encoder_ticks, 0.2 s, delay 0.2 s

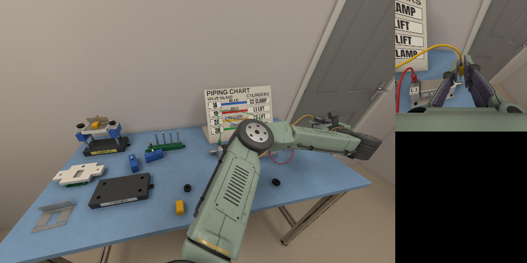R joints 39 108 105 73 -33 -75 66, 601 -718 164, 83 -50 -23, -43 -85 31, 11. Torso joints 589. Base. Camera 241 -25 487, 79 -24 -57, -29 -96 0
2489,3277,3244,2877,1669,1195,2801,11,589,0,0,2048

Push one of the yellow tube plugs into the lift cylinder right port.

2588,3207,3362,2705,1749,1198,2916,0,590,0,0,2048
